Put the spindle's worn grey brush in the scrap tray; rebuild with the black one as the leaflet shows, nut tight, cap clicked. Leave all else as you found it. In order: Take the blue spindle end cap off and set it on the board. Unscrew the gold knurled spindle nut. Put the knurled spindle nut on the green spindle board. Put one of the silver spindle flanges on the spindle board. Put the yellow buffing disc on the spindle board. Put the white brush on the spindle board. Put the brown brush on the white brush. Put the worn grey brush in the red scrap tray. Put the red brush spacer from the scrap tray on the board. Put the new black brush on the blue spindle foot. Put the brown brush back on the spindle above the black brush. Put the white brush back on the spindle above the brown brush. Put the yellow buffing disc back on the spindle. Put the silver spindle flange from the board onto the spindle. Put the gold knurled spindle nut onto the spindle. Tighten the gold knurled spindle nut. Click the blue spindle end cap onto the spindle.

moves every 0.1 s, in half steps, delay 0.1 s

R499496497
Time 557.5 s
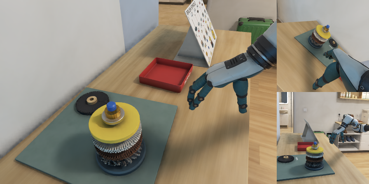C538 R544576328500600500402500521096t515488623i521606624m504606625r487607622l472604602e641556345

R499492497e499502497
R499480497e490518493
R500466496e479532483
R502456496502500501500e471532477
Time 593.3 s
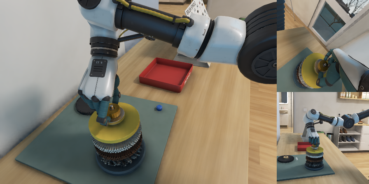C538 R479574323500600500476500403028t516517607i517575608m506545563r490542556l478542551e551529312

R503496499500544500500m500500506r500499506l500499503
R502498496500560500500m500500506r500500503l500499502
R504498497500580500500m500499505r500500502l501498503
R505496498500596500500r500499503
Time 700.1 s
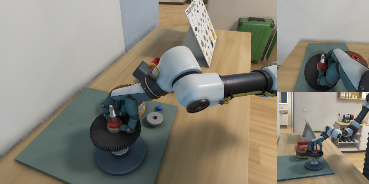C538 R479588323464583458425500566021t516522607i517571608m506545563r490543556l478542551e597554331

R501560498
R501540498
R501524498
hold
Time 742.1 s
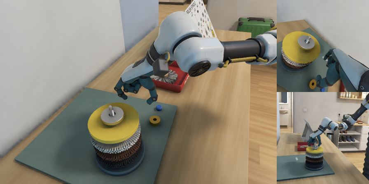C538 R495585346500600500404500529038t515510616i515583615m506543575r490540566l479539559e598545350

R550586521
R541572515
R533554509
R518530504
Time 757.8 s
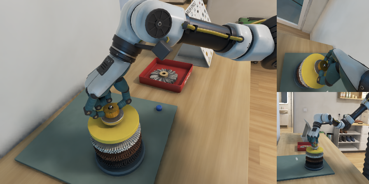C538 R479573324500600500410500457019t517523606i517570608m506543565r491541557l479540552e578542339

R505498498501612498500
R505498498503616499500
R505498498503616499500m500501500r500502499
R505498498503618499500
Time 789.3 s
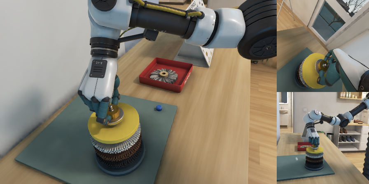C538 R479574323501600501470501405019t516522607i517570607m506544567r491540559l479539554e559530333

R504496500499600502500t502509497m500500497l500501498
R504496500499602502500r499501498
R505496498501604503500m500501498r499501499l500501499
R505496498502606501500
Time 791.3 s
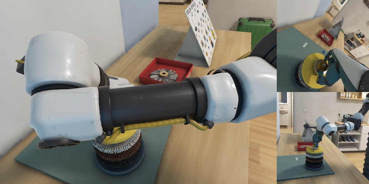C538 R480574323500600501539499592020t518522607i517570608m506545563r490543556l478542551e551530296

Rt499502499i500498499
R503496499500498500500t500499500i500501500
Rt499497500i499503500
R503496499499496502500t498495500i499505500
R503496499499468502500
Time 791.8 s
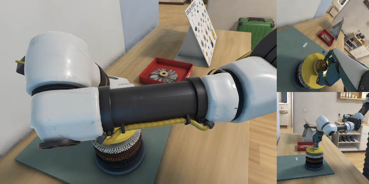C538 R480574323500600501538499592023t517520607i517572608m506545563r490543556l478542551e551530296

R502498501500430500500t500498500i500503500m500500501r500500501l500500501
R503498499500406500500m500499505r500498504l500498504
R503496499500398500500m500498507r500499503l500499503
R502494501500398500500m500499507r500498506l501498505
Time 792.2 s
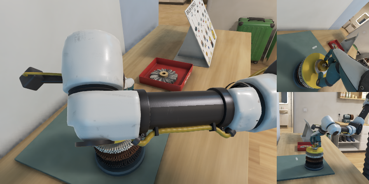C538 R480574323500600500489500599028t517517607i516576608m506544566r490542558l478541553e560540298

R500496500500398500500m500500506l500500503
R500496500500398500500r500500504l500500503
R500496500500398500500m500500503r500500502l500500502
R501496498499398502500r500500502
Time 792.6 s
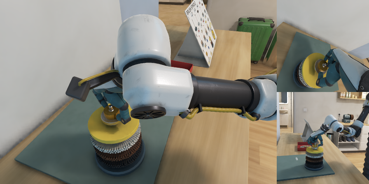C538 R480574324501600500425500566027t517517607i516576608m506543573r490541563l478540557e574550308

R501496498499398502500m500500501r500500502
R501496498500398500500r500500502l501500501
R501496498498396499500
R499498497498396499500
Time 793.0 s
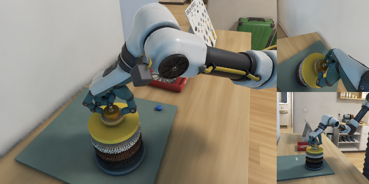C538 R480574324500600502400500499027t517517607i516576608m506543574r490541566l479540559e580549327

R499498497498398499500l500499501
R499496497496426500500
R501494498496466500500
hold
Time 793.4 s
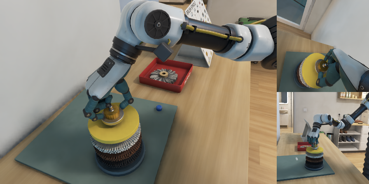C538 R479574323500600500418500443027t517517607i516576608m506543574r490540566l479539560e576541340

hold
hold
hold
hold
R500498500
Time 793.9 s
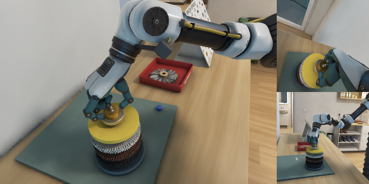C538 R479574323500600500419500442027t517517607i516576608m506543574r490540566l478539560e576540340

hold
R501498498
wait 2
Rt499502500i500497500
R503496499502502501500t500506500i500495500
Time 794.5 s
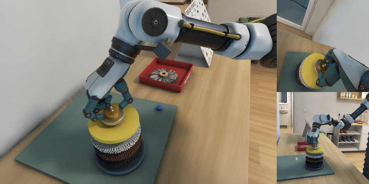C538 R479574324500600500419500442027t517517607i516576608m506543574r490540566l478539560e576540340

Ri500495500
Ri501495500
Rt500502499i500500499
R503496499500504500500i501494498m500500499r500500499l500500499
R503498499500532500500t501508497i502489495m500500497r500500497l501500497
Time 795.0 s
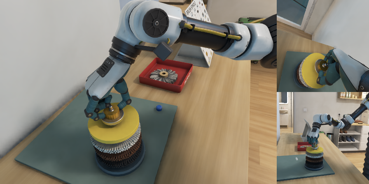C538 R479574324500600501418500443020t517522607i517571608m506543574r490540566l478539560e576541340

R504496497500562500500t501513495i503484493
R505496498500578500500i502486494m500500497r500500497l501501497
R505496498500582500500t502515495i502484494m500500497r500500497l501501497
R505496498502582501500m500500497r500500497
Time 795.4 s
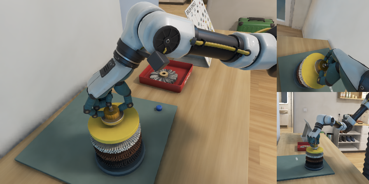C538 R479575324500600500403500475019t516522606i517570607m506543571r490540563l479539557e580545335

R503496499502582501500m500500497r500500497l500500498
R504496500500584500500i503484493m500500497r500500497l500500498
R504496500500588500500
R504496500502584501500t504515494m500500497r500501497l500501498
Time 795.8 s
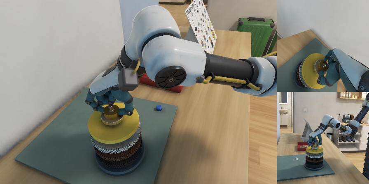C538 R479574324500600500406500533019t515523607i517570608m506544567r490540560l479540554e579551321

R504496500503580499500
R504496500501570498500
R504496500500558500500t506515494m500501498r499501499l500501499
R504496500500536500500
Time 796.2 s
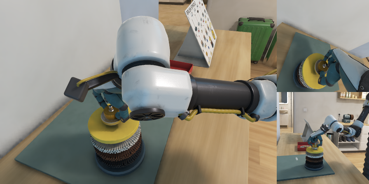C538 R480574324500600500437500578019t512523607i518570608m506544565r490541557l479541552e573549307

hold
Rt510515495m500501499r500502499
hold
hold
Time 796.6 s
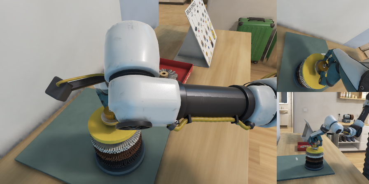C538 R479574323500600500449500586019t511523607i519570608m506545563r490543556l478542551e570548304

R504496500500528500500
R504496500500550500500t511516494
R504496500500542500500
hold
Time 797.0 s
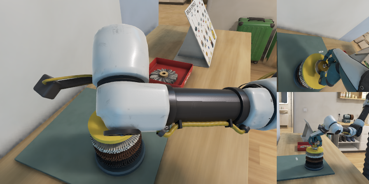C538 R479574323500600500467500594020t511523607i519570608m506545562r490543556l478542551e567546302

R506496501
hold
Rt513516494
R506496501500518500500
R506496501500542500500
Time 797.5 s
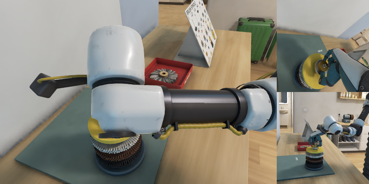C538 R480574323500600500469500595020t511523607i519570608m506545562r490543556l478542551e566545301

R505496498501548498500
hold
R496496498499510502500t511517493i501486494
hold
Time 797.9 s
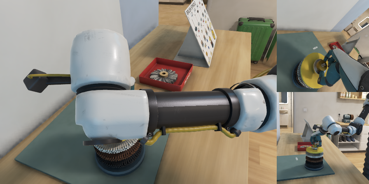C538 R481574324501600501492499600019t514522607i518568608m506545562r490543556l478542551e562542299

hold
Rt508513495i501490496
Rt503504499i500496499
Rt500499500i500501500
Rt500496500i500503500
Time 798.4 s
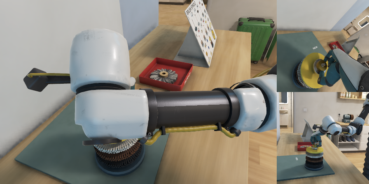C538 R481574324500600500493500600019t514523607i517568608m506545562r490543556l478542551e562542299

Ri500503500
R497494496500500500500
R501476498t500499500
R504458500t501501500i500502500m500499502r500499502l500499501
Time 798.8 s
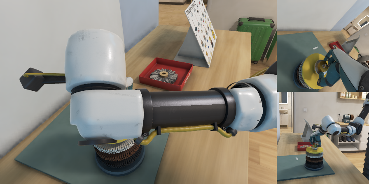C538 R480574324500600500493500600025t514519607i517572608m506545562r490543556l478542551e561541299

R510452507500496500500m500498507r500498504l500498504
R518460517500492500500t502501499m500498507r500496505l500499503
R531476537500484500500t502501499m500499507r500498506l501499505
R541492553500478500500m500500505r500500504
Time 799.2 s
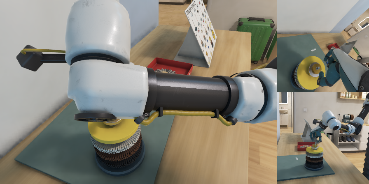C538 R482566326500600500489500599024t515520607i517573608m506543569r490540560l478540554e561541301

R550514563500478500500m500500504r500501503l500500503
R550532563500480500500r500500502l500500502
R545538554500480500500r500500502l500500502
R535536543500478500500r500500502
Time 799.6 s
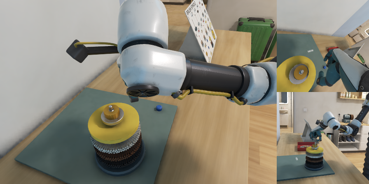C538 R492570339500600500474500597023t516520606i517573608m506543574r490540564l478540558e572548315

R532542540500472500500
R536552546500466500500l501499501
R541558550500462500500
R543564554500460500500
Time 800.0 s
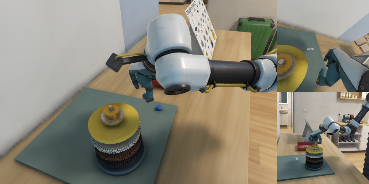C538 R498581349500600500454500589023t516520606i517573608m506543574r490540566l479539560e586551329

R543570554500462500500
R544576556500462500500
R542576555500464500500
R541570550499468502500
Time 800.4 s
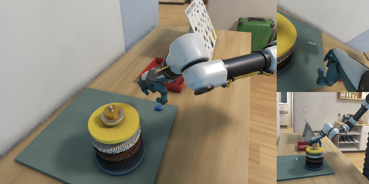C538 R507596361501600500431500573023t516520606i517573608m506543574r490540566l479539560e603547348

R530552539499476502500
R520536527500482500500
R509516513
hold
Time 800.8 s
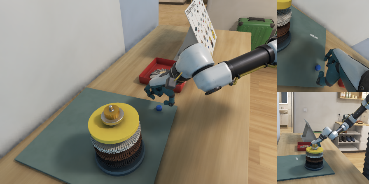C538 R513607368501600500420500560023t516520606i517573608m506543574r490540566l479539560e612541356

hold
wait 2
R499498497
R497498496
hold
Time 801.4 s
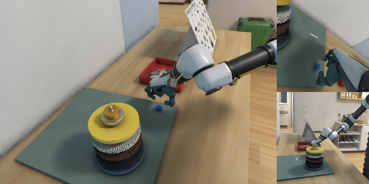C538 R513607368501600500420500560023t516520606i517573608m506543574r490540566l479539560e612541357

R497496496
hold
hold
hold
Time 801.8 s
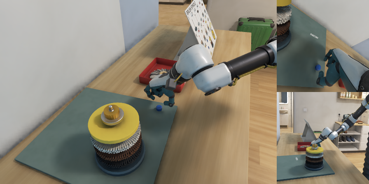C538 R513607368501600500420500560023t516520606i517573608m506543574r490540566l479539560e612542356

R502510496t501505500i500495500
R500524496501500503500
R500530496i500495500
R500528496t500502500i501495500
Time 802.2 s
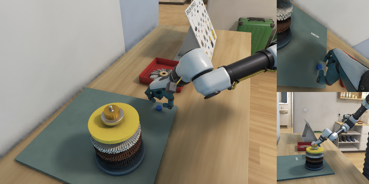C538 R513611368500600500420499560017t517524606i517569608m506543574r490540566l479539560e612543354

R499522497t500502500i501495500
R499514497t499497500i500495500
R501506498500498500500i500495500
Ri501495500
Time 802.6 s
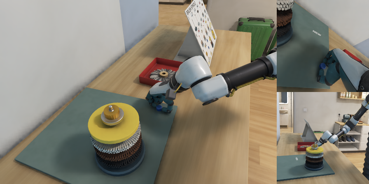C538 R512615368499600500420499560014t517525606i518564608m506543574r490540566l479539560e611546350

Ri501495500
Ri500495500
R499496497500502500500i500495500
Ri500495500
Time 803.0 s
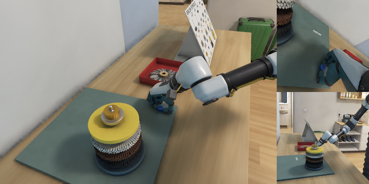C538 R513615368499600500420499560013t516522606i518558608m506543574r490540566l479539560e611546350

Ri500499499
R501494498t501504499i501497498r500500499l500500499
R499480497t501508498i501495496m500500497r500500497l500500497
R496460494t501509497i502493495
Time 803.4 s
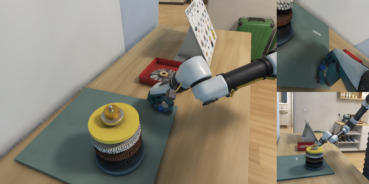C538 R513615367499600500420499560011t517523606i519556608m506543574r490540566l479539559e611546350

R485440480500494500500i502491495m500500497r500500497l501500497
R475430464501490498500t499506497i502488494m500500497r500500497l501501497
R463424447501486498500i501488494m500500497
R454424438500484500500m500500497r500500497l500500498
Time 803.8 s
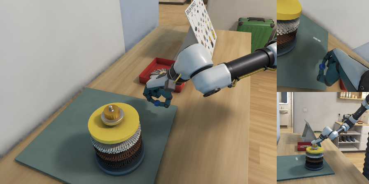C538 R509603363500600500418499557008t518528607i518559609m506543569r490540562l479539555e610543354

R451424435500484500500m500500497r500500497l500500498
R451424435500484500500
R451424435500482500500m500500497r500501497l500501498
R454426434500482500500
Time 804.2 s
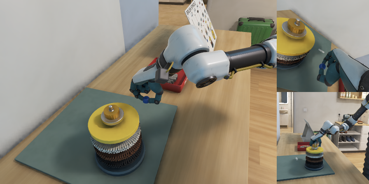C538 R499588350499600500412499547008t518528607i518559610m507543566r490540559l479540553e603545350

R453428436500482500500
R455432437500482500500t498504497i503487493m500501498r499501499l500501499
R456434439500484500500
R458438443500488500500
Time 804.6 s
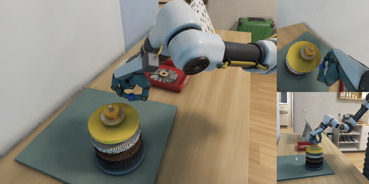C538 R489574337499600500406499535008t518528607i520559610m507544563r490541557l478541551e591548340

R465452452500492500500m500501500r500502499l500501500
R477468465500494500500
R491482482
R498490495
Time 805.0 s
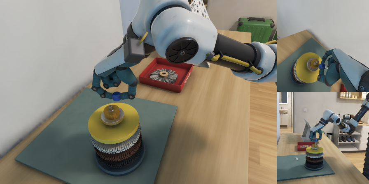C538 R483565328499600500404499529009t517528607i522559610m507545563r490543556l478542551e580549329

hold
hold
hold
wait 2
R504496497
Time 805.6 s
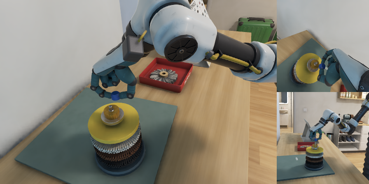C538 R482565328499600500404499529009t517528607i522559610m507545563r490543556l478542551e580548329

R505496498
hold
Rt501504497i499487492
hold
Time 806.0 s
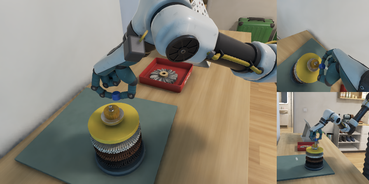C538 R483565328499600500404499529009t517528607i522559610m507545563r490543556l478542551e580549329

hold
R493498488505500503500
R483502479511500505500
R482506476511500505500
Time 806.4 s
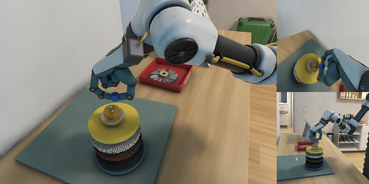C538 R482565327498600502404498529009t519528608i524558610m507545563r490543556l478542551e580549327

R486510482509500504500
R494512490505500503500
R500514496
R504514500
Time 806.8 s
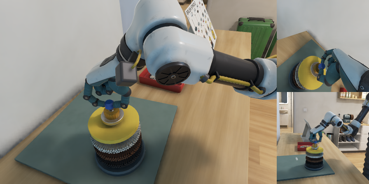C538 R479568324496600508404494529009t519528608i524558610m507545563r490543556l478542551e578551320

R504516500
R504520500
R503522499
R503518499
